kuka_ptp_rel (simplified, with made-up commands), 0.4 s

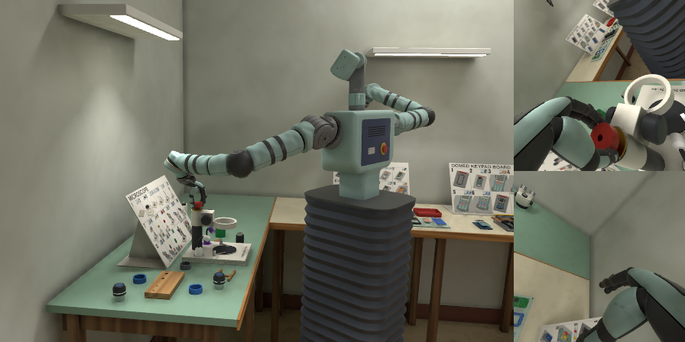R joints -52 85 78 117 126 -89 36, 303 -476 482, 1 0 -100, 100 7 1, 81, tips 13 -10 103, 18 89 104, 3 90 105. L joints 26 67 -20 71 139 -101 -56, 424 449 204, 0 -1 -100, -15 99 -1, 30, tips 12 -18 104, 21 -60 105, 7 -61 105. Torso joints 335. Base. Camera -843 1513 631, 66 -73 -17, -74 -67 2

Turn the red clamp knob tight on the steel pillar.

R: PTP_REL {A1 -0.03, A2 -0.14, A3 0.25, A4 0.20, A5 0.10, A6 -0.19, A7 0.16}
L: PTP_REL {A1 11.76, A2 -4.76, A3 -8.10, A4 -11.55, A5 9.12, A6 -25.45, A7 -11.16}
L: GRIP(33.3)
L: SET_thumb({thumb_x -1.5, thumb_y 35.1, thumb_z 12.8})
L: SET_index({index_x 3.2, index_y -20.3, index_z 5.9})
L: SET_middle({middle_x 1.1, middle_y -19.6, middle_z 7.1})
